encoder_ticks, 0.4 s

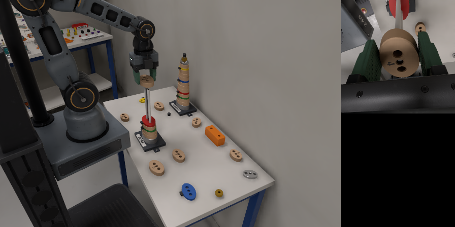R joints 9 -19 137 0 62 93, 304 -38 301, 0 1 -100, 98 -21 -1, 52. Torso joints 476. Base. Camera -155 -781 723, 51 65 -56, 79 -62 0
2151,1835,3610,2053,2750,3107,52,476,0,0,2048

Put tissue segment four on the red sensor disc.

2238,1852,3638,2184,2714,2950,51,476,0,0,2048
